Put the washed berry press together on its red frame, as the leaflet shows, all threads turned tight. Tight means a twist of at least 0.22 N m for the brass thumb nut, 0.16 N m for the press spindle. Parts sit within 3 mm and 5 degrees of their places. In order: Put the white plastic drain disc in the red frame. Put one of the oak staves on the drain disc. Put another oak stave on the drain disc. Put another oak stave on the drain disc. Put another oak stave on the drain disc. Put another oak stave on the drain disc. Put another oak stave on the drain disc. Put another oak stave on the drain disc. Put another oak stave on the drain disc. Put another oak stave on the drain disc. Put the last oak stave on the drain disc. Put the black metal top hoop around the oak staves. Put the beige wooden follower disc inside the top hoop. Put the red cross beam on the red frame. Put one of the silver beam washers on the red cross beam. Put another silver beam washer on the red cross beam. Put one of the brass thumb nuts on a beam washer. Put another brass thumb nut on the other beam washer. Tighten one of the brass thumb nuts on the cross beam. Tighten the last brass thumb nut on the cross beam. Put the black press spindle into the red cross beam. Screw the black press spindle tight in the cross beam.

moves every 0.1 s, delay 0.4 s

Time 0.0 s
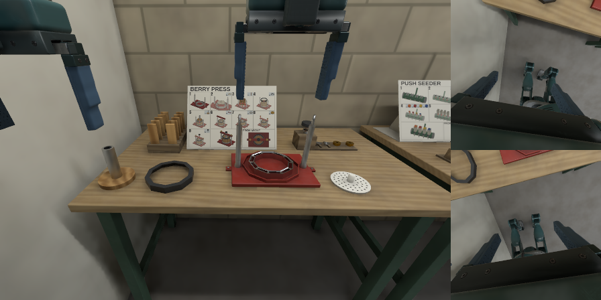C528 R520516322500600500600500499110e570477268 L443522308500600500600500500110e393490256 E501528

hold
R500498500 L500498500
R500492500e500492500 L500492500e500492500
R500484500e500483500 L500484500e500483500
R500478500e500479500 L500478500e500479500
R500474500e498479500 L500474500e502478500
R500477500e499480500 L500477500e501479500
R500479500e500480500 L500479500e500480500
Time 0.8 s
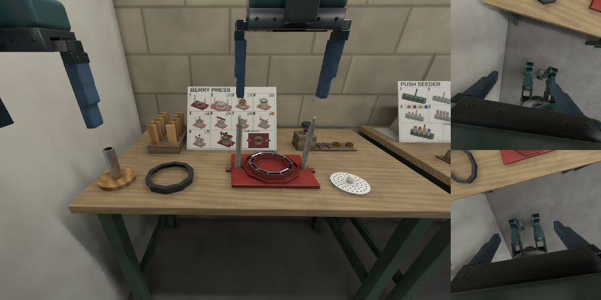C528 R520515322500600500600500499110e570478268 L443522308500600500600500500110e393491256 E501528

R500481500e501480500 L500481500e499481500
R500481500e501480500 L500481500e499480500
R500480500e500480500 L500480500e500480500
R500480500e500480500 L500480500e500480500
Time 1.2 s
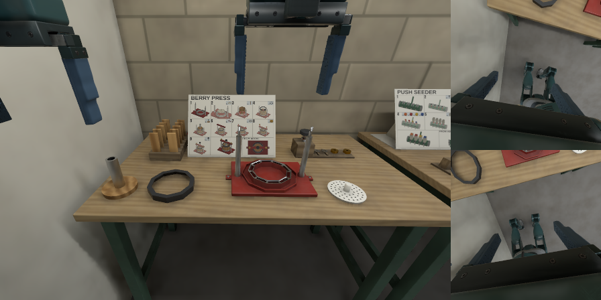C528 R520514322500600500600500499110e570478268 L443520308500600500600500500110e394490256 E501528

R500485500e501480500 L500484500e499481500
R500492500e502485500 L500492500e498487500
hold
hold
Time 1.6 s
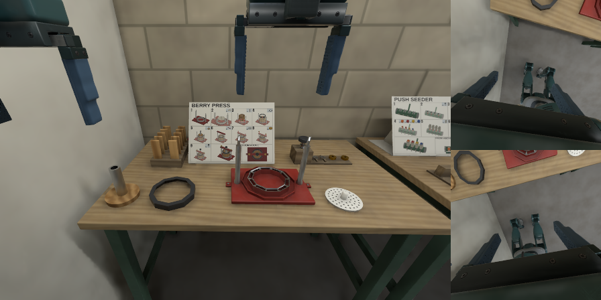C528 R520514322500600500600500499110e570478268 L443520308500600500600500500110e393490256 E501528

hold
hold
hold
B503501498
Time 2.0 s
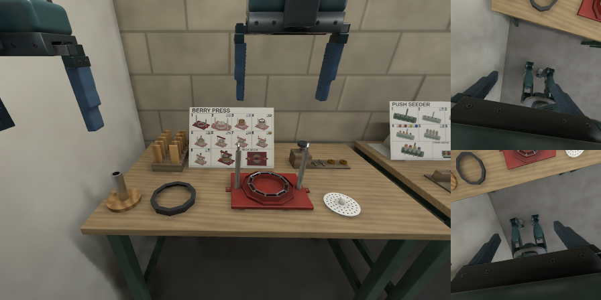C528 R520516322500600500600500499110e570477268 L443522308500600500600500500110e393490256 E501528

B510503493
B519507487
B529510480
B538513474
B545515469
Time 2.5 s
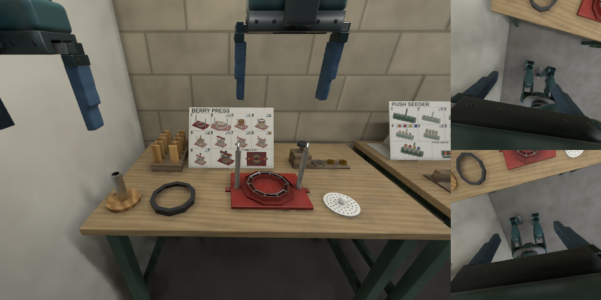C528 R520515322500600500600500499110e570477268 L443522308500600500600500500110e393490256 E501528

B551516464
B557518461
B560519458
B562520457
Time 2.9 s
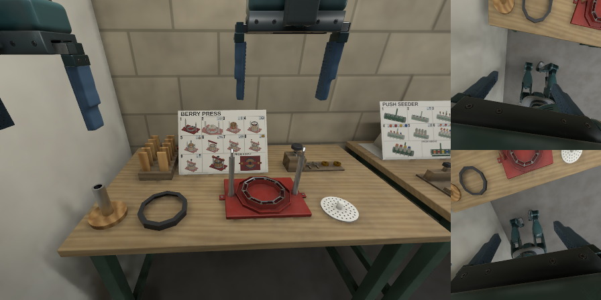C528 R520516322500600500600500499110e571477267 L443522308500600500600500500110e393490252 E501528

B563520456
B563519457
B560518459
B556518461
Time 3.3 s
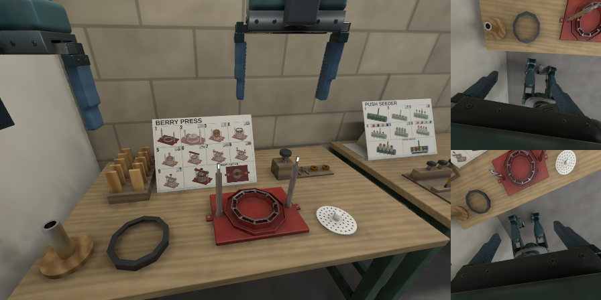C528 R520516322500600500600500499110e571477266 L443522308500600500600500500110e394490251 E501528

B550517465
B544514469
B536512474
B528509480
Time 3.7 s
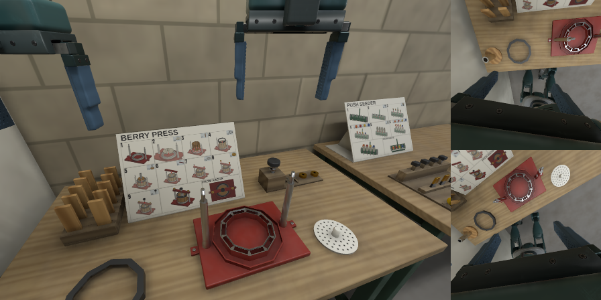C528 R520516322500600500600500499110e571477266 L443522308500600500600500500110e394490251 E501528

B519506487
B509503494
hold
hold
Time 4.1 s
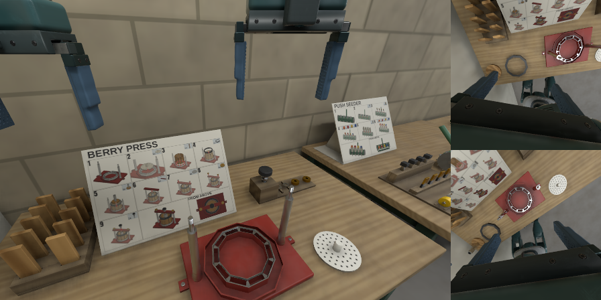C528 R520516322500600500600500499110e570477267 L443522308500600500600500500110e393490253 E501528

hold
hold
hold
hold
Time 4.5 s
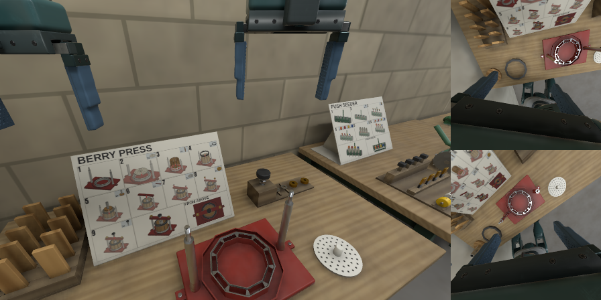C528 R520516322500600500600500499110e570477268 L443522308500600500600500500110e393490256 E501528

hold
E502509
E508530
E513552
E515560
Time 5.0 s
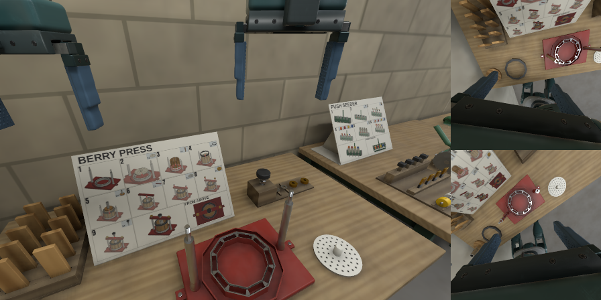C528 R520516322500600500600500499110e570477268 L443522308500600500600500500110e393490256 E501528

E511546
hold
hold
hold
